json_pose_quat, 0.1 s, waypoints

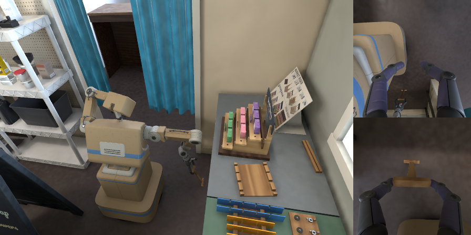R 170 -539 270, 0 -34 -94, -100 0 0, 74, tips 0 -46 146, 0 44 147. L 326 97 603, 0 0 -100, 100 0 0, 34, tips 0 26 146, 0 -25 147. Base. Camera -962 -739 1813, 75 20 -64, 20 -98 -8
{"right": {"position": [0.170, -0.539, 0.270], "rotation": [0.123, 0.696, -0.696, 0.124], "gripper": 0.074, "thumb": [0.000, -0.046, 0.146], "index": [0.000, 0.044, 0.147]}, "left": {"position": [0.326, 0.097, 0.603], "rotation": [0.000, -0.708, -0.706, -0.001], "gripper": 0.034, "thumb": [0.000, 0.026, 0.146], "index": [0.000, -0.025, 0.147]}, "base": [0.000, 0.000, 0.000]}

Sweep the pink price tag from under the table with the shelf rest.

{"right": {"position": [0.168, -0.542, 0.269], "rotation": [0.123, 0.694, -0.699, 0.122], "gripper": 0.059, "thumb": [0.000, -0.023, 0.143], "index": [0.000, 0.012, 0.141]}, "left": {"rotation": [0.001, -0.710, -0.704, 0.000]}, "base": [0.000, 0.000, 0.001]}
